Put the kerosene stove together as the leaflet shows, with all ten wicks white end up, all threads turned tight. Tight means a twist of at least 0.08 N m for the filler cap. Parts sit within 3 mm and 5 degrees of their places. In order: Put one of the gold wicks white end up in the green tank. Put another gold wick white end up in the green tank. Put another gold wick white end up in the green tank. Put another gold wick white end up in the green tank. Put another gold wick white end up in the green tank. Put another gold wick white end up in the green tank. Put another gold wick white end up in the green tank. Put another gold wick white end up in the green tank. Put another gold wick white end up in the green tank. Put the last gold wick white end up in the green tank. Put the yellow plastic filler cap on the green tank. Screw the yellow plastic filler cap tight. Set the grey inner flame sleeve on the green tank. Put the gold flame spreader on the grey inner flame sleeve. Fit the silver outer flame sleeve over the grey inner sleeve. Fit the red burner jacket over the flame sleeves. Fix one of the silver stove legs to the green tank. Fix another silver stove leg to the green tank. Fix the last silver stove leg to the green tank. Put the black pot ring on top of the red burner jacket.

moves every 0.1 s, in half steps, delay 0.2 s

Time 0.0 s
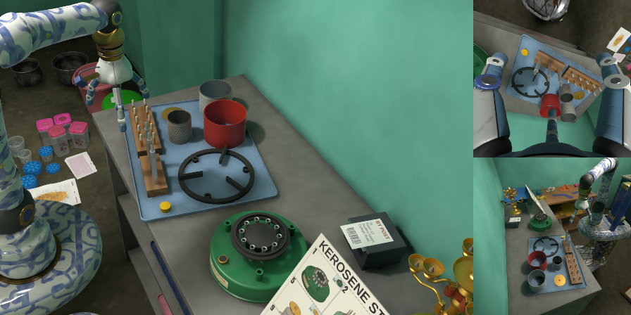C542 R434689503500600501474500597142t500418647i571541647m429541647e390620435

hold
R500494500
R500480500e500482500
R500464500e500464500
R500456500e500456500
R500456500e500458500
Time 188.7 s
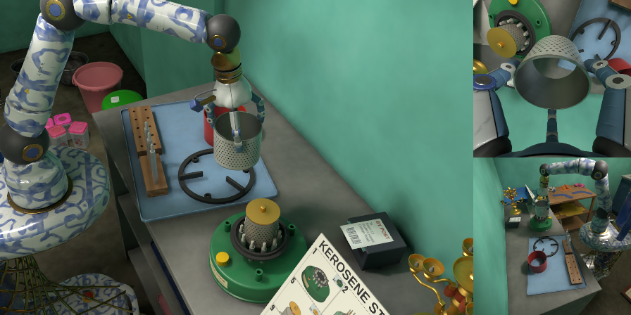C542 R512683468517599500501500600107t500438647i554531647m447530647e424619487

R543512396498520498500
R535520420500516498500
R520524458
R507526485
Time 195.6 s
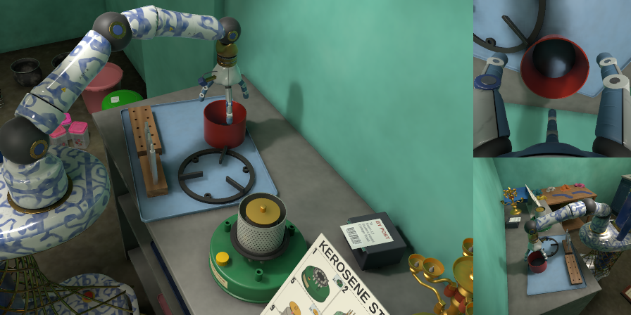C542 R502731565500600499485501599142t500418647i571541647m429541647e431653529

R500500500
hold
hold
R498516502t500502501i497498501m503498501
R496532504t500506502i492495503m508495503
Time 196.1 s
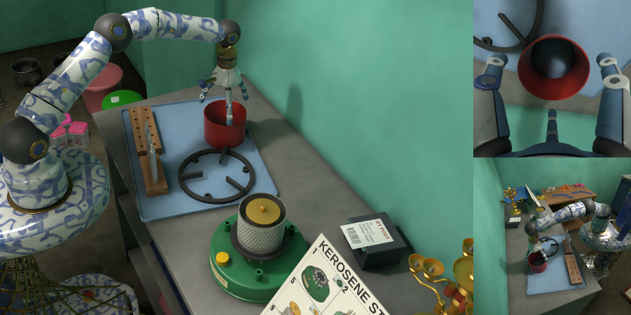C542 R502732565500600500485500599142t500418647i571541647m429541647e431653529

R498538504500498500500t500502501i498499501m503498501
R500532500t500505501i494496502m506496502
R500518498t500497498i504502498m496502498
Rm496502498
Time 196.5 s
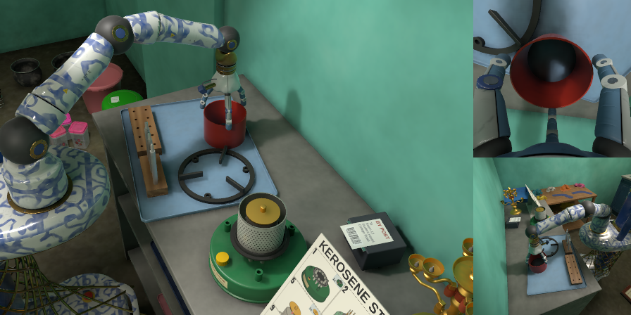C542 R501739566500600500484500599137t500422648i566538649m434538649e431655530

R500500500
Rt500503500i500500499m500500499
Rt500507500i497498499m504498499
Ri496498500m504498500
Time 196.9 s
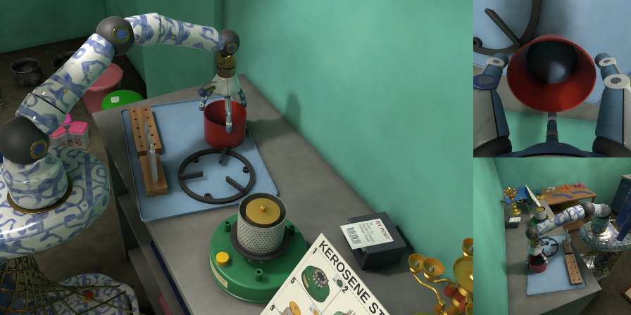C542 R501740566500600500484500599141t500422647i569539647m432539647e431656530

Rt500504500i496498500m504498500
Rt500498500i496498500m505497500
Rt500500501i498499501m503498501
Rt500506502i492495503m509495503
Rt500513503i485491504m515492504
R500498500t500514502i483490503m517490503
R500482500t500513502i483490503
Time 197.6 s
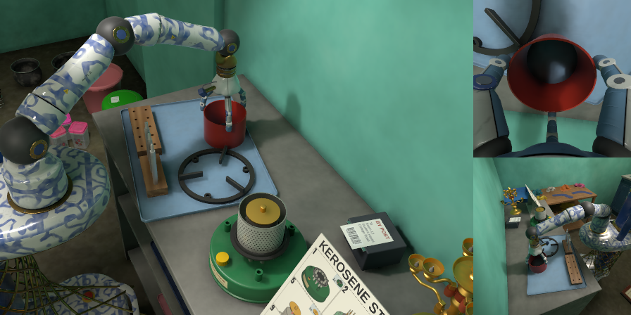C542 R501740566500600500484500599132t500425647i564537647m437537647e431656530

R500462498
R499436494500502500500m516490503
R501416488500504500500
R506406473500506500500
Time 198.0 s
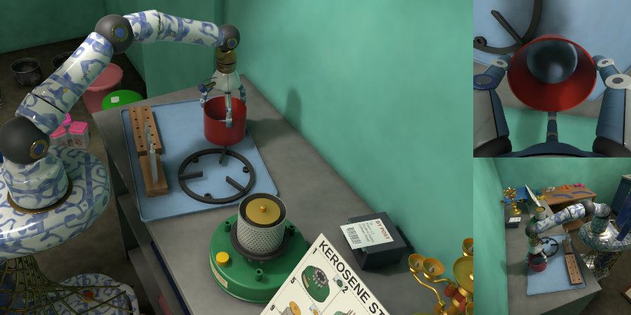C542 R501732565500600500484500599131t500426647i564537647m437537647e431652529

R508408457500508500500e492462477
R510418439500512500500
R512428429500514500500
R515438418500516500500i484489503m516489503
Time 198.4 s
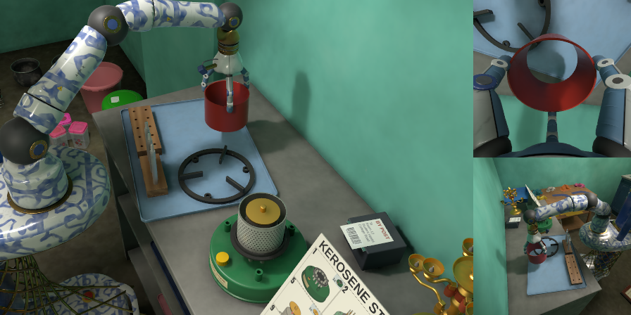C542 R503713556500600500491500600131t500426647i564537647m437537647e429643523

R516450412498518500500
R515460406498520502500
R517466404500520500500e501476468
R519470402500518500500e503480470
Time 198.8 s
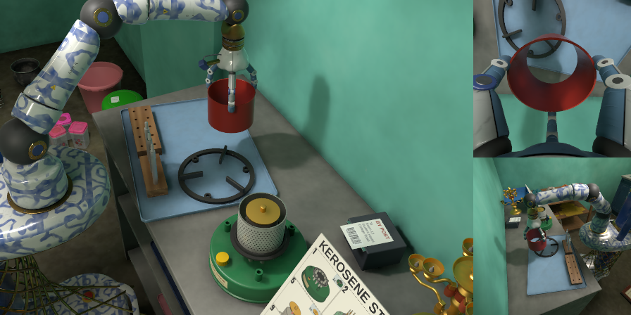C542 R506702538500600500504500600131t500426647i564537647m437536647e428635515

R517474402498518500500
R517476400498520500500
R517476400500520500500
R517476400500520500500
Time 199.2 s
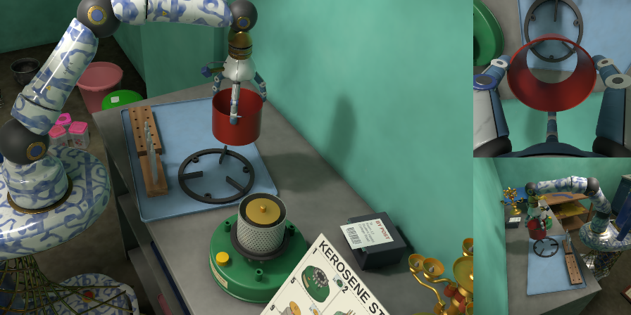C542 R511695513500600500521500598131t500426647i564536647m437536647e430631507

R517476400498520500500
R517476402498520500500i485488503e522502472
R517476402500520500500
R519478402500520500500
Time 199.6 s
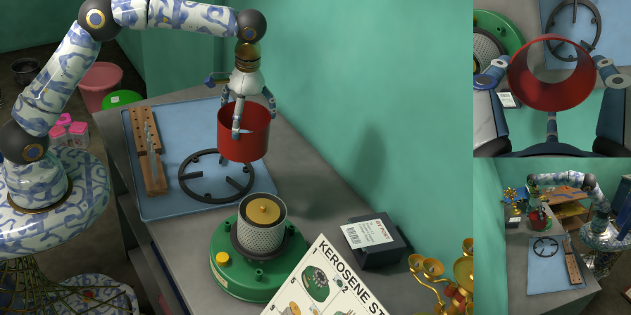C542 R514691494500600500534500594131t500426647i564536647m437536647e433629500

R517478400500522500500
R517476402498522500500i484489503m514489503
R517476402498520500500
R517478400500518500500
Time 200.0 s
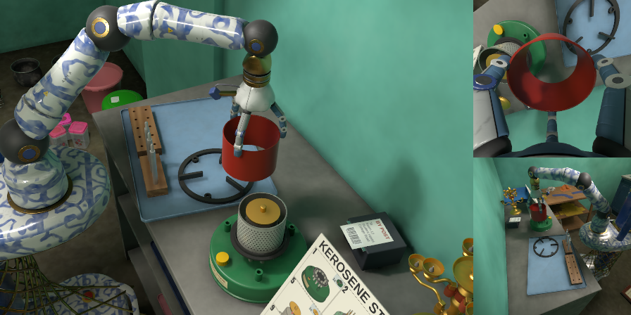C542 R518686473500600500548500588131t500425647i564536647m437536647e440631490

R517478402500520500500e537526446
R517480406500520498500e537530444
R516488414498518498500
R512500433500514500500
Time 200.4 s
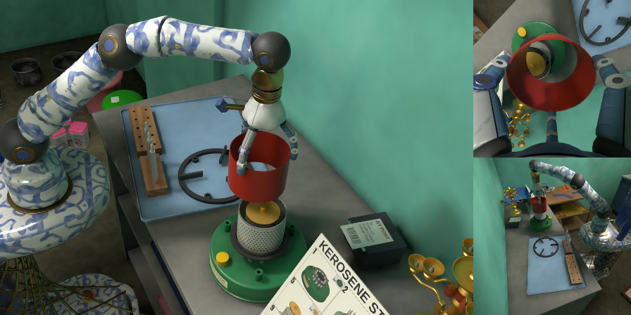C542 R522681451500600500561500579131t500425647i564536647m437536647e448636478

R508510455500508500500
R504518480
R499520494
R498512500
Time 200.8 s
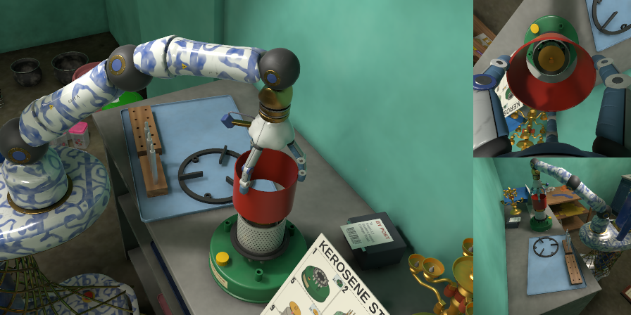C542 R525683440500600500566500575131t500425647i564536647m437536647e452640470

R500504500
hold
R500500502
hold
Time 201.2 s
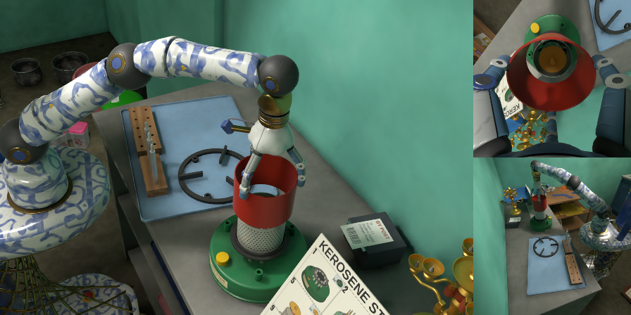C542 R524685440500600500566500575131t500425647i564536647m437536647e451640471

Ri485488503m514488503
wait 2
R500510500
R500522500
R500536500
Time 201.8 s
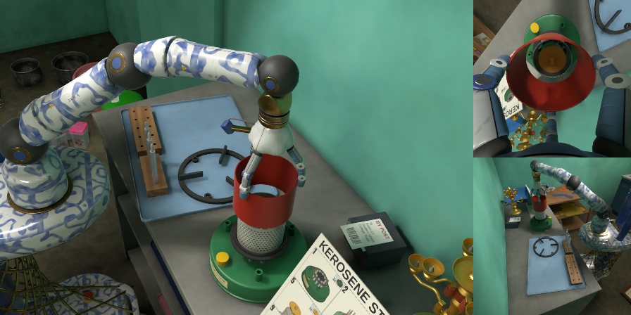C542 R525686441500600500566500575131t500425647i564535648m437535648e451640472

R500546500
R500552500
R500554500
R500554500
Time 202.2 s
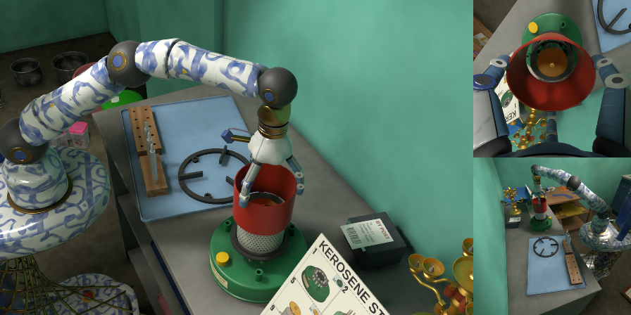C542 R525695441500600500566500575131t500425647i564535648m437535648e451640475

R500552500e505510516
R498544500e505510514
R498532500i486488503m513489502e505508510
R500522500
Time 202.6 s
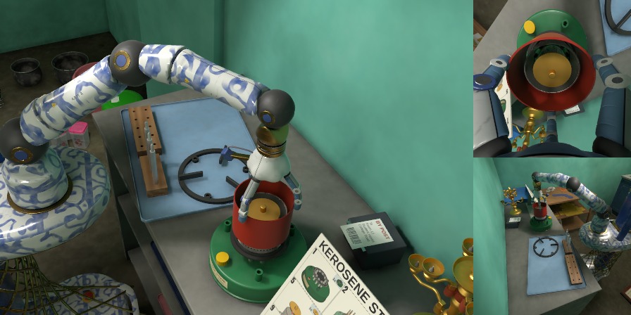C542 R525707441500600500566500575131t500425647i564535648m437535648e452642478

R500516500
R500512500
R498510500t500511502i490491502m510492502
Rt500504501i497497501m503497501
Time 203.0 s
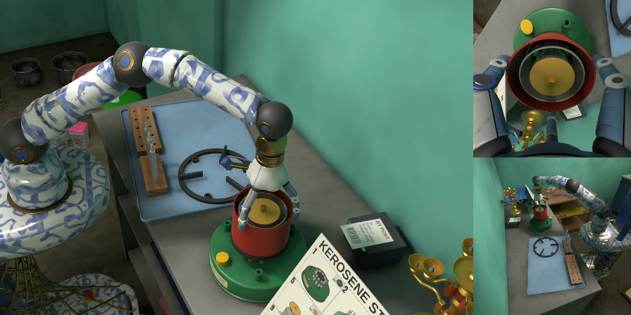C542 R525712441500600500566500575131t500425647i564535648m437535648e453643478

R500500500t500499500i501500500m499500500
R500500500t500499500i501501500m499501500
Rt500498500i501501500m499501500
Rt500498500i502501500m498501500
Rt500495500i504502500m495503500
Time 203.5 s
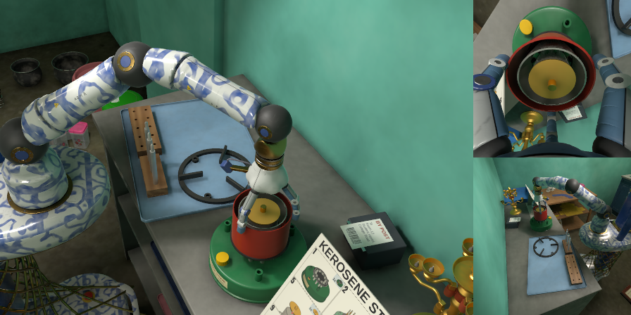C542 R525713441500600500566500575137t500421646i567537647m434537647e453643479

Ri504503500m495503500
Rm497503500
Rt500500501i501502500
Rm500501500
Rt500501500
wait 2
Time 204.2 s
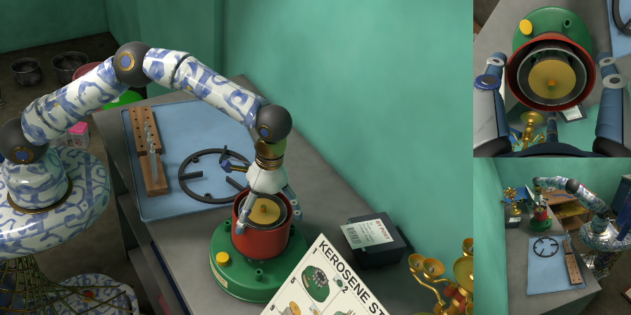C542 R525713441500600500566500575142t500418647i571541647m429541647e453643479

R500482500
R500464500
R498452500
R492450505t500504500i498499499m502499499
R476458520502496500500t500509500i493496499m507496499
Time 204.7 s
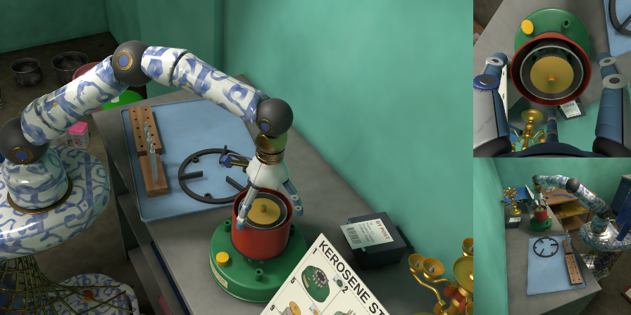C542 R524705441500600500566500575142t500418646i571540647m430541647e452642478

R457470536502490498500t500512500i490495499m510495499
R438484552500484498500t500511500i490495500m510494500
R425494561500482500500t500508500i489494500m510494500e426442551
R422502565500480500500t500505500i489494500m511494500
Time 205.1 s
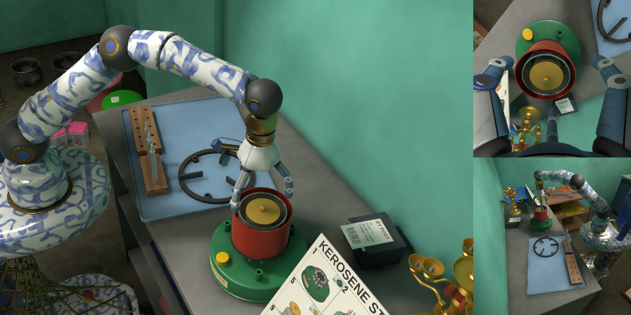C542 R516700448502600501561498580123t500431647i561535646m440535646e442632483

R422506567500480500500t500504500i490494500m510494500
R420508566500480500500t500505500i490494500m510494500
R422508565500480500500t500507500i489494500m511494500
R422508565500482500500t500509500i490494500m511494500
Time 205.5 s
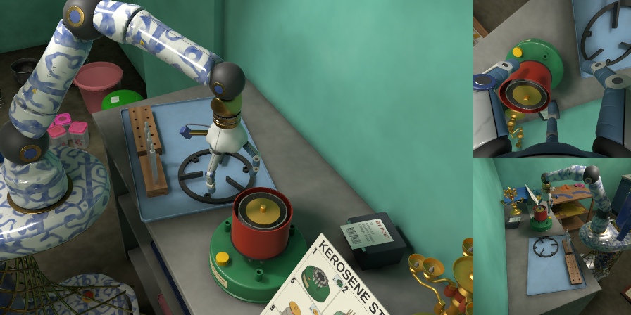C542 R499701462503600501548498588100t500437647i548528647m452528647e423619490

R422508565500482500500t500509500i490494500m510494500e416464486
R422508565500480502500t500509500i490494500m510494500
R422508567500480502500t500509500i490494500m510494500
R422508565500482500500t500509500i490494500m510494500
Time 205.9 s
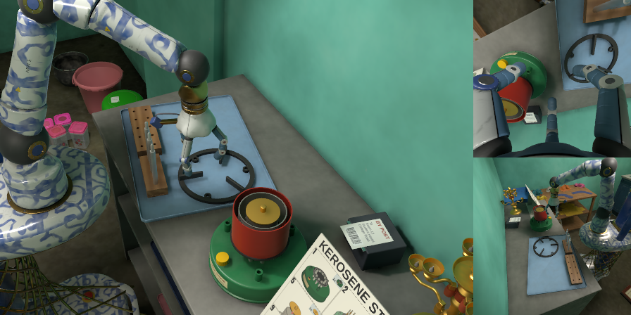C542 R482703477504600501535498594074t500448647i536521647m464521647e404611486

R422508565500482500500t500512500i490494500m510494500
R422510565500480500500t500512500i490494500m510494500
R425512563502480500500t500512500i489494500m511494500
R435516554502484500500t500513500i494497500m505497500
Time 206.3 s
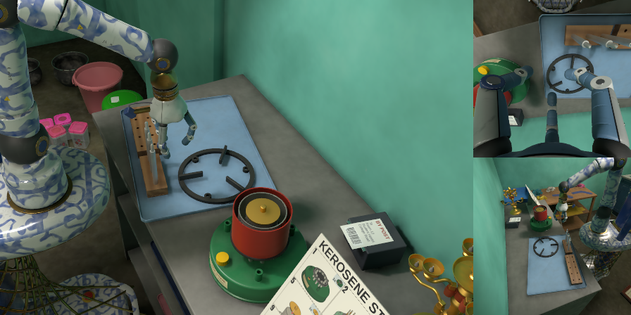C542 R464706491505600501521498598046t500462647i524514647m476514647e391607468

R446520543500488502500t500513500i495497500m505497500
R468522527500492502500t500513500i497498500
R487522511t500502499i494496498m506496498
R496514502t500502500i498499500m501499500
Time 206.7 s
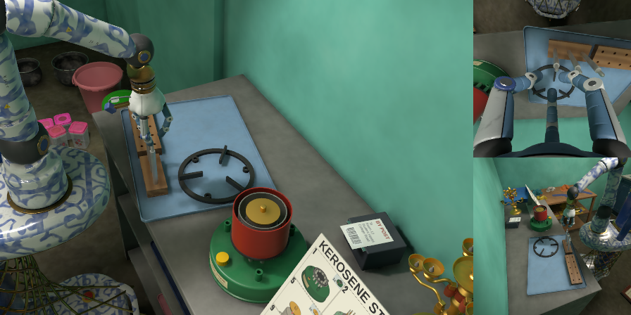C542 R453710500505600502511498599025t500478647i517510647m483510647e389608462

Rt500503499i498499499m502499499
R500500500t500509498i494496497m507497497
Rt500501500i501500500m500501500
Rt500499501i502502501m497501501
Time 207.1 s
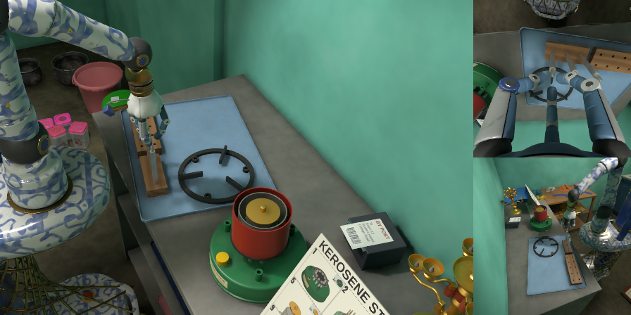C542 R452712501505600502511497599015t500483646i513507645m487508645e389607463

Ri504503502
R500502500t500502500i500501501m499500501
R502510500t500503499i497498499m504498499
R502520502500498500500t500502500i499499500m501500500
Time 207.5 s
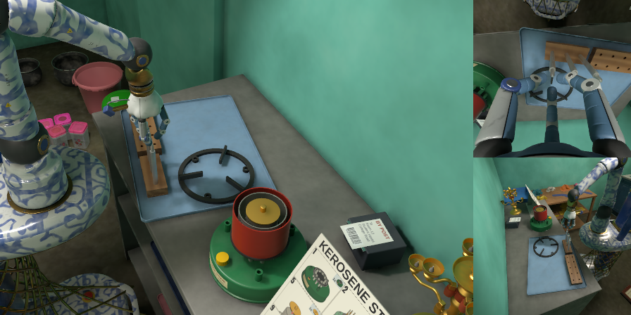C542 R452712501505600502511497599019t500482647i515509646m485508646e390607463

R502530502t500504499i495497498m505498498
R500534500t500500501i501500501m499501501
R500530500
R500522500m498501501
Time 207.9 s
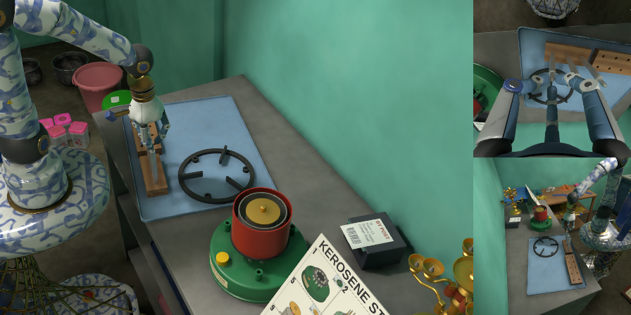C542 R453718501505600502510497599011t500486646i512507646m488507645e391607469

Rt500499500
R500502500
R500500500
Rt500505500i495498500m504497500
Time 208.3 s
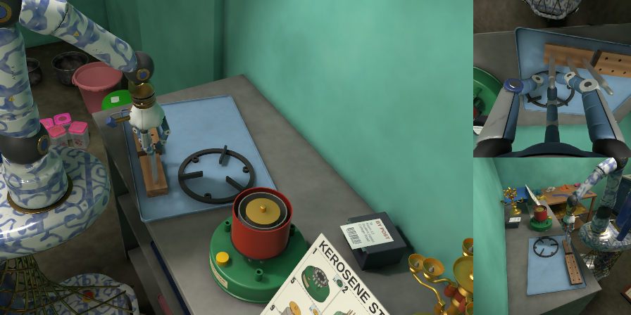C542 R453721501505600502510497599015t500484647i514508647m486508646e392607473

hold
Rt500505500i495497500m504497500
Rt500505500i495497500m505498500
Rt500501499i498499499m501500499
Rt500505497i492495495m507496496
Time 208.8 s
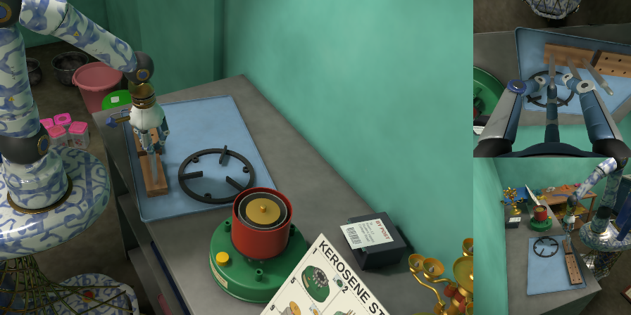C542 R453721501505600502510497599007t500489647i510506647m490506647e392607472

Rt500510494i487492490m513492491
Rt500513493i484490489m517490489
R500490500m516491490
R500472500i485491490
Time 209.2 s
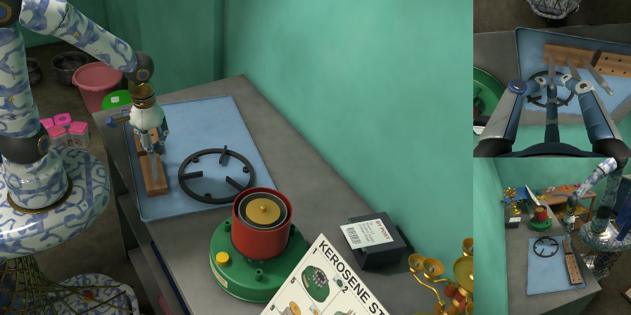C542 R453721501505600502510497599004t500490646i508505646m491505646e392607473

R502458496
R505452489500502500500
R514452473500506500500
R527456445500512500500
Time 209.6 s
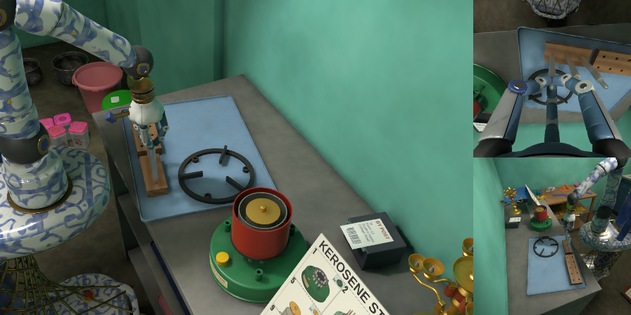C542 R453713500505600503511497599003t500490646i508505646m491505646e390607465

R537462424500516500500e493504470
R542470414498518500500e499502484
R544476410498518502500e504500502
R544478410498518502500
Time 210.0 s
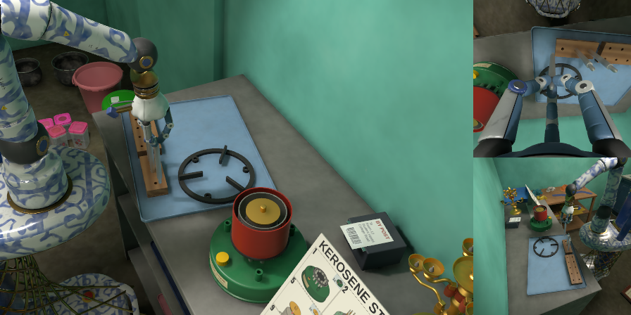C542 R459705488505600503520496598003t500490646i508505646m491505646e388608458

R544478410498520500500
R546478409498520498500
R546480407498520500500
R548480409498520500500
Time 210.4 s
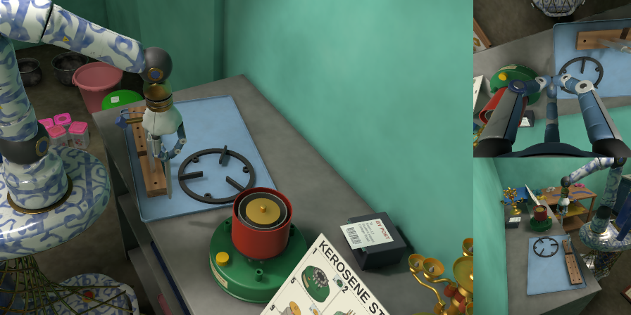C542 R469700468504600502533497594003t500490646i508505646m491505646e392608465

R552480413498520500500
R552482411498520500500
R554482411500520500500
R556482414500520498500
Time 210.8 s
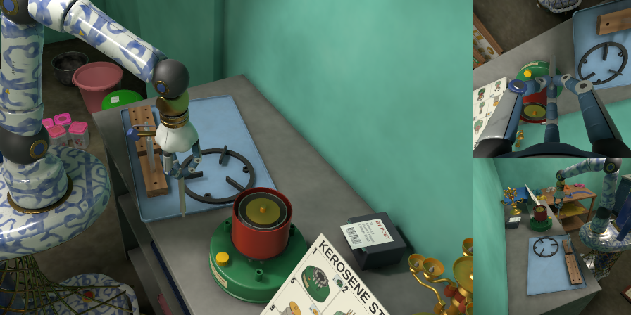C542 R480696449503600501547498588003t500490646i508505646m491505646e410612484

R563482418498522498500e593544487
R569484423498522500500e594552477
R576488435498522500500e589556464
R586492448500522498500e582560456
